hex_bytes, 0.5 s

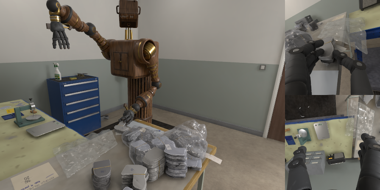R -533 -14 1102, 1 100 3, 76 1 -65, 126, tips 0 -75 145, 23 74 147, 0 74 147, -23 74 147. L -146 514 1118, -39 15 -91, -81 42 41, 19, tips 0 9 142, 23 -29 147, 0 -28 147, -23 -39 152. Camera 547, 0 26 96, 100 -1 0

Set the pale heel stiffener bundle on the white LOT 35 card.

8008008008008008000008008008008008008008008008008008008007D48167FF800800800F84800800800800800800800800800800800800
